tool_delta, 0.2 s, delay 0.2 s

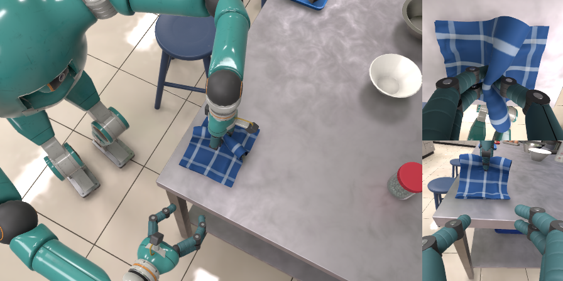R -56 902 217, 48 34 81, 88 -14 -46, 60, tips 0 -39 145, 12 38 147, -12 38 147. L 29 898 414, 1 100 -1, -46 0 -89, 0, tips 0 7 145, 12 -7 146, -12 -6 146. Camera 1723, 0 91 41, 100 0 0

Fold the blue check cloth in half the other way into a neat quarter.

R500500500500500500501t500500500i500500500m500500500 L499536432500499500500t500487493i500510495m500510495
